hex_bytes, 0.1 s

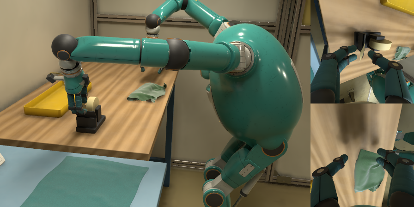R -6 428 1589, 0 100 -1, 98 0 -18, 67, tips 0 -43 145, 12 42 146, -12 42 146. L -223 390 990, 6 88 47, 11 -47 88, 25, tips 0 21 145, 12 -21 147, -12 -20 147. Base. Camera 1364, 1 36 93, 100 -3 0

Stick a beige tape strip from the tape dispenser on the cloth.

800800800800800800765800800800800800800800800800800800800800800800DE38007DE80080081F800800820801800800800
